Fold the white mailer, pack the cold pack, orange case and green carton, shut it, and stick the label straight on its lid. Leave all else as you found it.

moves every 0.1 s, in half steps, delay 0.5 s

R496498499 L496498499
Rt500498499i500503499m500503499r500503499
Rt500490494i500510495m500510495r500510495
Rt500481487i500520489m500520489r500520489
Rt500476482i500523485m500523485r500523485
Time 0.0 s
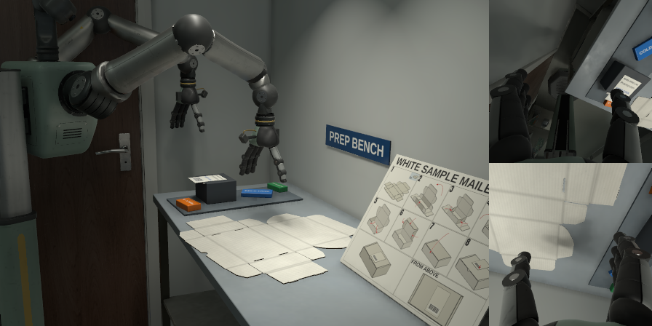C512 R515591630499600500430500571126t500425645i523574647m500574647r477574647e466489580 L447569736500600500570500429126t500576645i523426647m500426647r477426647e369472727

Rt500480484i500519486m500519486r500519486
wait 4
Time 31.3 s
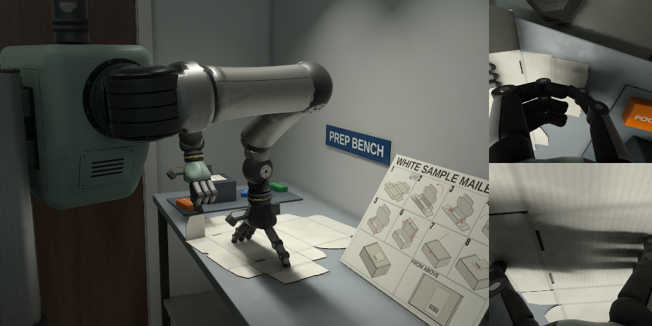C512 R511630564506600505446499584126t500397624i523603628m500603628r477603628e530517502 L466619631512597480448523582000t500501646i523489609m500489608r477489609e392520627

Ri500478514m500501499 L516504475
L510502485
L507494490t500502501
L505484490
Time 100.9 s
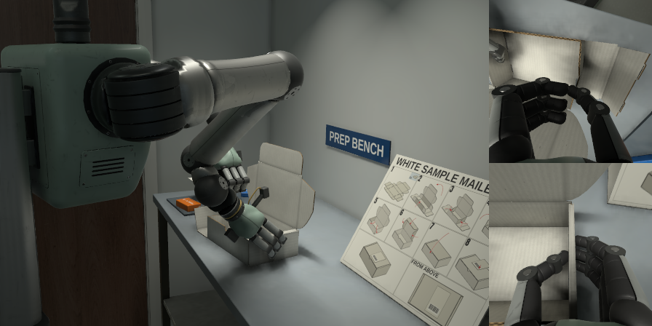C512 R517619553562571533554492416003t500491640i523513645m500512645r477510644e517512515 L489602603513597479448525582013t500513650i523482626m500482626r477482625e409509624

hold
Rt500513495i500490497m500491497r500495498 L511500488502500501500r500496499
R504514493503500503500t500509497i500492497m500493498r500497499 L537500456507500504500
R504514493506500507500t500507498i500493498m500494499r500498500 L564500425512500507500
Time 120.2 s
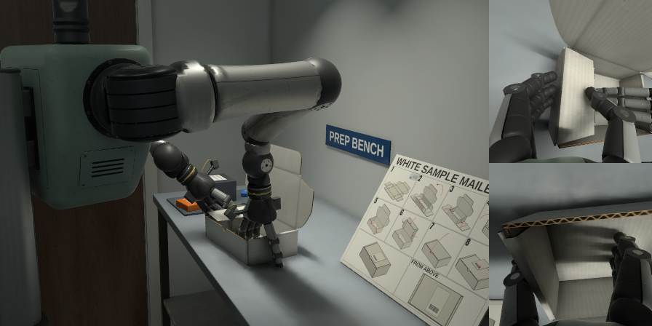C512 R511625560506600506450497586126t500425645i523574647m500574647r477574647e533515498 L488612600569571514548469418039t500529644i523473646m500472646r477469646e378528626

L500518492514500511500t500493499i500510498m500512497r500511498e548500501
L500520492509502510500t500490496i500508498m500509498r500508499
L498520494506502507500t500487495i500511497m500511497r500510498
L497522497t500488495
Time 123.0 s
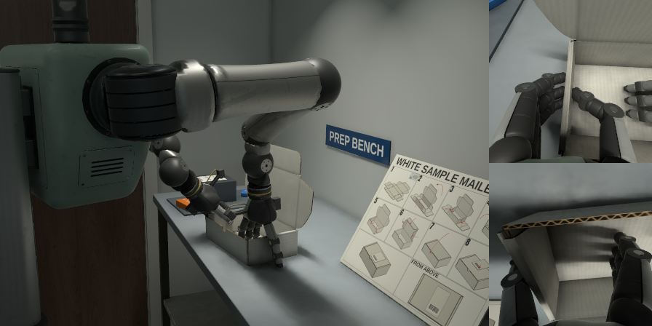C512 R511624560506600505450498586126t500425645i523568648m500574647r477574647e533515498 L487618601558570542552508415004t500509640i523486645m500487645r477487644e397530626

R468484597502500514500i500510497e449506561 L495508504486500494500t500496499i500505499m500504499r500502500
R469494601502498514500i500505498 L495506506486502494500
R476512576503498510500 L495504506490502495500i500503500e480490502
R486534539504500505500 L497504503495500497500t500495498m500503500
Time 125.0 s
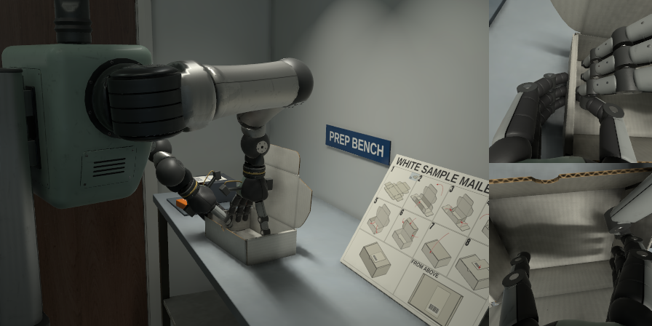C512 R504618584495600508450491586126t500424645i523581643m500574647r477574647e521516511 L486620602562572533551495414007t500512642i523488646m500487646r477486646e390529627

R502446499i500482507 Lt500493497
R495432510i500484505e477454515 L500500500500500500500
R486442523i500498501
R487478520i500508497
R494514508i500511497 L498500499i500501500m500503499
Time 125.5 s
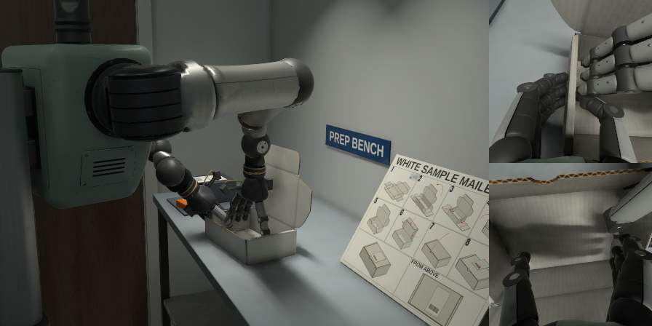C512 R504617584495600508450491586126t500424645i523579644m500574647r477574647e521515511 L486620602562572532551495414007t500512642i523488646m500487646r477486646e390529627

R503530495i500508497 Lt500496499i500500501m500502500r500503500
R504526491
R504520491 Lt500495498r500503499
R503524489r500499500 Lt500494497i500502499m500504499r500504498
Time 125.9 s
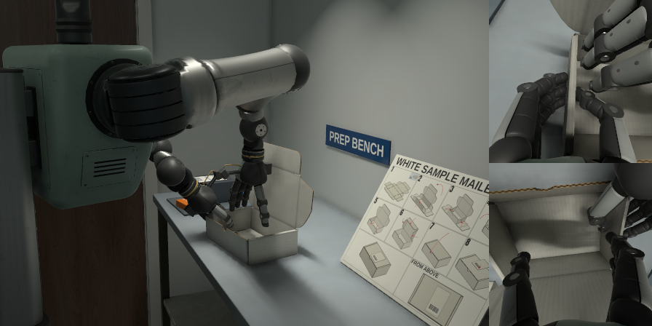C512 R503605588497600506450493586126t500424645i523564650m500574647r477574647e517508514 L486620602562571532551495414007t500512642i523488646m500487646r477486646e390529627

R505532488 Lt500493497i500503499m500505498r500505498
R505538488i500496502m500495502r500495502
R506542486i500493503 Lt500493497i500504498m500506498r500506498
R508546483i500489505m500489504r500489504 Li500505498
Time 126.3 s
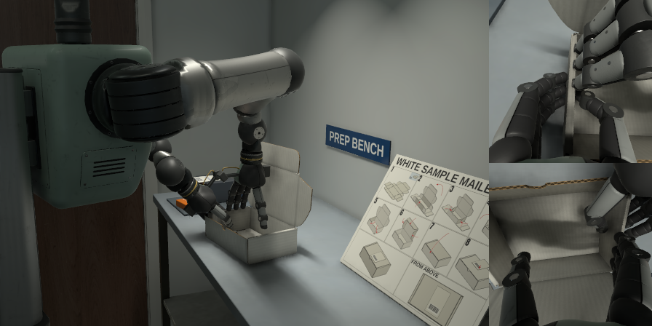C512 R503610588496600507450492586126t500424645i523576646m500576646r477576646e518511514 L486620602562571532551495414008t500512643i523486647m500486647r477486646e389529627

R507544481i500486506m500486506r500486506 Li500506498
Ri500483508m500483507r500483507
Ri500480508m500480508r500480508 Lr500504499
R504534486i500478509m500478509r500478509
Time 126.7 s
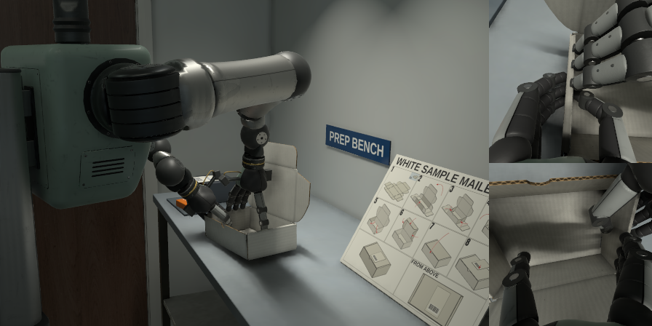C512 R504613587494599512450486585126t500424645i523583642m500583643r477583643e521513511 L486620602562571533551495414005t500509642i523486647m500486647r477487646e389529627

Ri500476509m500476509r500477509
Ri500475509m500475509r500476509 Lr500505498
Ri500475509m500475508r500476508
Ri500475508m500476508r500476507
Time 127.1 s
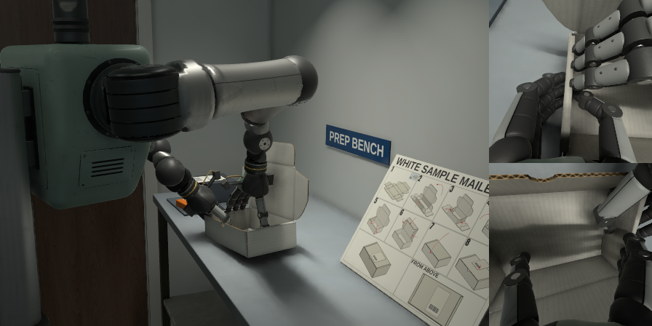C512 R504614587492599515450483585126t500424645i523584642m500584642r477584642e524515509 L486620602562571533551495414005t500510642i523486647m500487647r477487646e389529627

Ri500476508m500476507r500477507 Li500503499
Ri500476507m500477507r500477507
hold
R508552479m500478506
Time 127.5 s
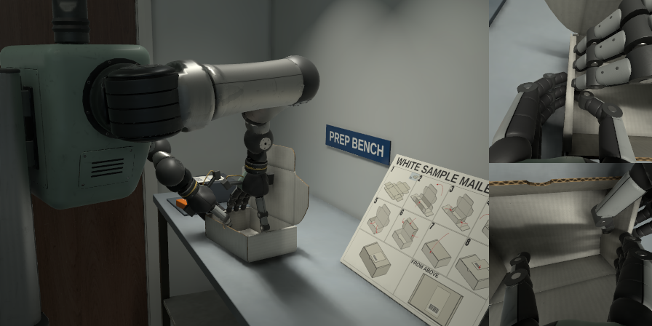C512 R504613587491598516450482584126t500424645i523579644m500579645r477579645e524514508 L486620602562571533551495414006t500510642i523487647m500487647r477486646e390529627

R510560476i500477506m500478506 Lt500495498i500502500m500504499r500504499
R510560476 Lt500498499i500501500m500501500r500501500
R510558476r500478506 Lt500501500i500500499m500499500r500499500
Ri500475507m500476507 Li500500499
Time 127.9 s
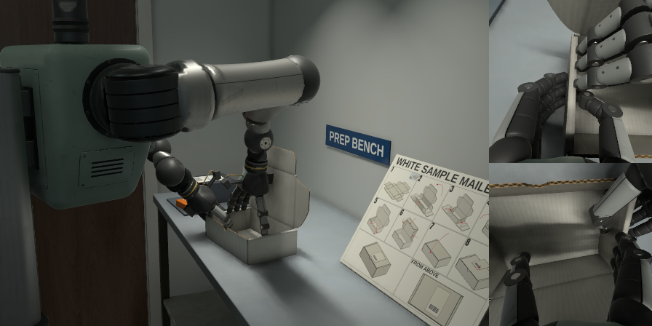C512 R504613587491598516449481584126t500424645i523575646m500575646r477575646e524514508 L486620602562571532551495414006t500510642i523488647m500487647r477486646e390529627

Rr500477506 Lt500501500i500499500
Lt500501500i500499500m500499500r500499500
Ri500474507m500475507 Lt500503500i500497500m500497500r500497500
Ri500473507r500476506 Lt500508501i500492500m500492500r500493500
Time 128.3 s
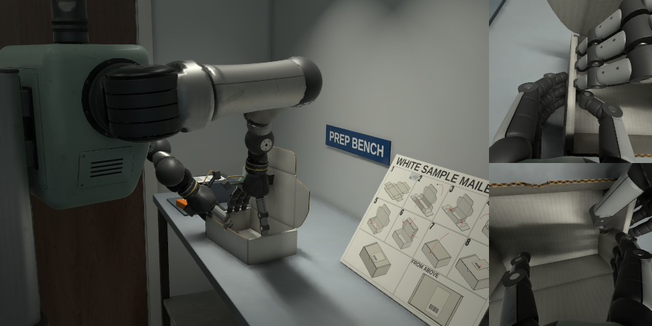C512 R504614587490598519450479584126t500424645i523576646m500576646r477575646e526515506 L486620602562571533551495414007t500511643i523487647m500486647r477486646e390529627

Rm500474507 Lt500513502i500489500m500490500r500490500
Ri500472507 Lt500515502i500488500m500489500r500488500
Rr500475506 Lt500516501i500488499m500489499r500488500
Rm500473507 Lt500515501i500488500m500489500r500488500
Ri500471508 Lt500511500m500491500r500492500
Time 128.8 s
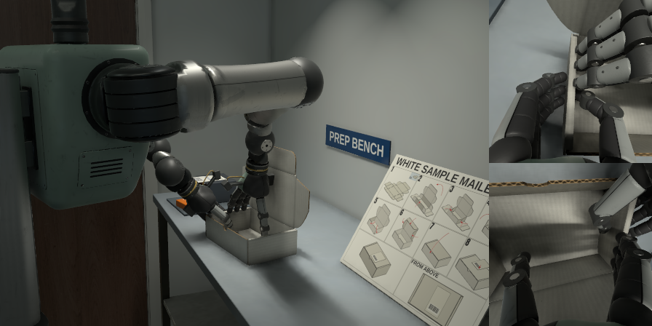C512 R504614587490598519450479584126t500424645i523576646m500576646r477575646e526515506 L486620602562571532551495414014t500514643i523483647m500482647r477482646e390529627

Rm500473507r500475507 Li500495500r500496500
hold
Ri500470507m500472507r500475507
R506548479
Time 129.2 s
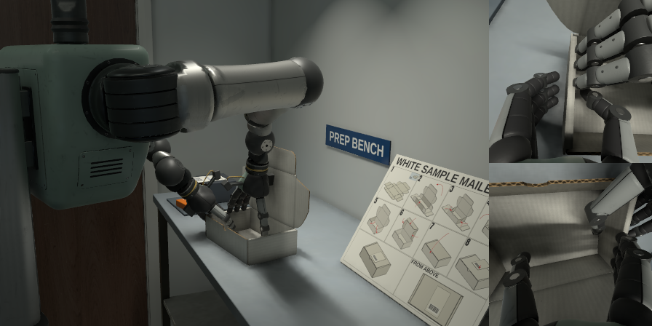C512 R504614587490598519450478584126t500424645i523576646m500576646r477575646e526515506 L486620602562571532551495414040t500529645i523471647m500471647r477469647e390529627

R501512489r500474507
R497472497i500470507r500475506 L500496500t500502500i500498500m500498500r500498500
R499440490i500492502m500494501r500498500e453448539 L495476497
R510426464i500518496m500517496r500517496 L485456492
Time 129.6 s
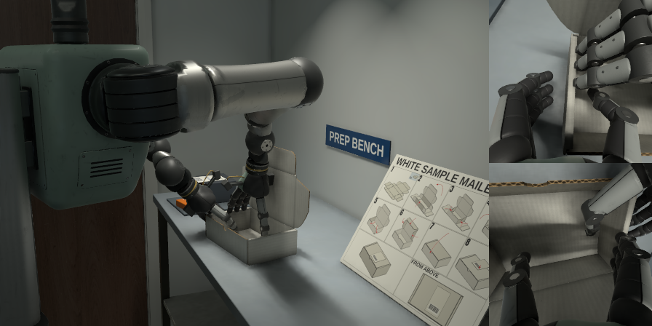C512 R504614587490598519450478584126t500424645i523575646m500575646r477574646e526515506 L486620602562571532551495414056t500537645i523464647m500464647r477464646e390529627

R529450427i500523495m500522495r500520495 L482450487
R541476405i500517495m500517495r500514496 L486456487
R547494397i500509497r500507497 L491464492
R547500399i500504498e555492417 L490470495
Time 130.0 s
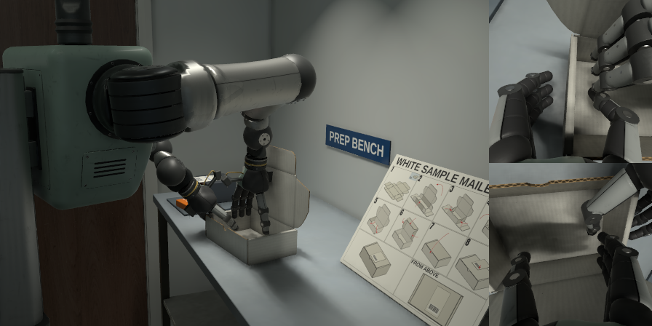C512 R505608587495599509450490586109t500424645i523550653m500551653r477553652e521510511 L486619603562572532551494414058t500538645i523463647m500463647r477463646e389528627

R544504400e549490413 L486470496
R540502401e543492412 L486468496
R538504403 L488468493499500502500
R537506414 L488470495498500507500
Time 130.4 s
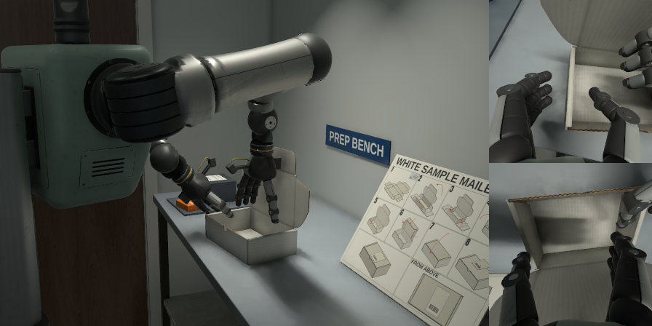C512 R512601569497600507450493586126t500425645i523572648m500573647r477572647e532504496 L483609601562571532551494414059t500539645i523463647m500462647r477463646e385523627

R526518440500500500500 L492474500494502516500
R517526466 L492476509491500528500
R508528483 L489480514488494531500
R507524488 L489480514483486528500
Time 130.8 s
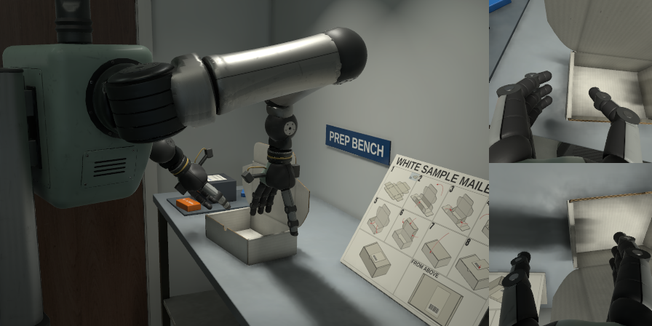C512 R522602546497600506450493586126t500424645i523574647m500574647r477574646e542502477 L480601600561572531551494414059t500539645i523463647m500462647r477463646e382519627

R503520489 L491484511473464520500
R500518492 L491486511463438515500
R500518494 L491490511458426512500e529478494
R503518495e499504504 L491490511456424513500
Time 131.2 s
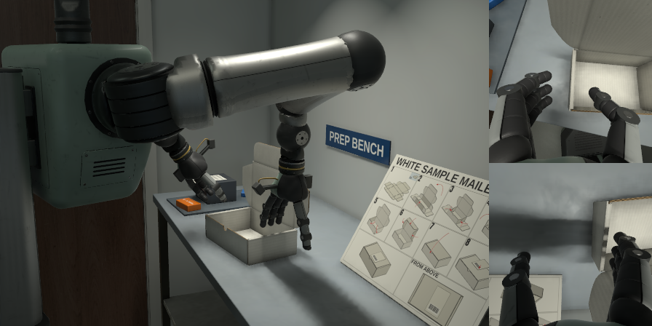C512 R526606539497600507450493586126t500424645i523574647m500574647r477574646e545505468 L478597602549583527552497415059t500539645i523463647m500462647r477462646e389511627

R502522493e498506509 L491490513456424513500
R502526493m500498501r500499501e500514508 L492490515455424511500
R502532493i500496502m500496502 L492492517457424510500e494498500
R502536491i500494503r500496502 L490494517456424513500e492500500
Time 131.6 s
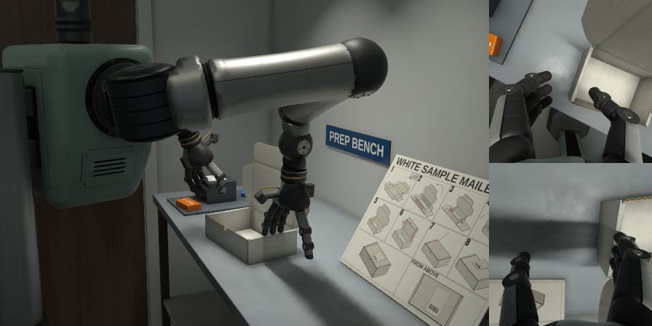C512 R526610538497600507450493586126t500424645i523575646m500575646r477574646e545507468 L475595604529594519581486444059t500539645i523463647m500462647r477462646e395505626

R502542491i500492503m500493503 L492492517456424513500e486508502
R502544491i500490504m500491504r500493503 L489494518460420512500e476514503
R502542493i500488505m500489505r500492504 L485494519482412509500
R500536494i500486506m500487505r500490504 L480496518503408512500e479496500
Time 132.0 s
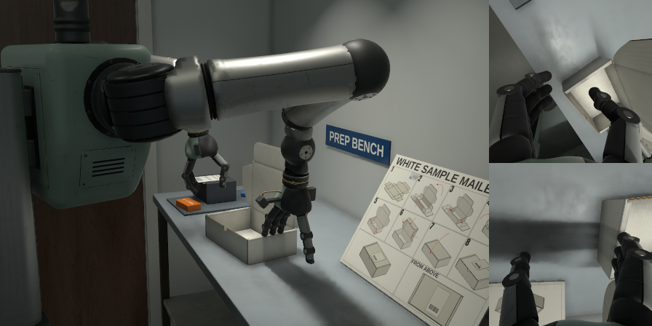C512 R527612537495599511450488586126t500424645i523579644m500579645r477578645e546508465 L473593607515599499599485503059t500539645i523463647m500462647r477462646e394504626

R497518497i500484507m500485506r500488505 L484498511510424512500e497482497
R494500502i500483507m500484506r500487505 L492498507507444510500e509478495
R495484504i500483507m500485506r500488505 L493498504505454509500e515474494
R492470500t500502500i500489503m500491503r500493502 L490496503505456509500e517478495
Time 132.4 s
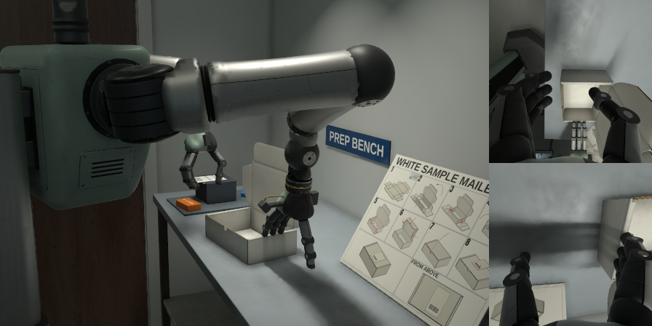C512 R527613537493599515449483585126t500424645i523582643m500581643r477580644e547510461 L470591610513598482579500561059t500539645i523463647m500462647r477462646e389506626

R482458489486500496500t500506500i500495500m500496500r500496500 L488494501504448513500e526474495
R474446474487500500500t500508500i500498498m500498498r500496498 L484496503501438516500e535472492
R467444458487500504500t500510500i500496498m500495498r500494498 L480496504500428521500e539474491
R462444449485500506500t500510500i500493499m500492499r500492499 L479496508498422523500e541476490
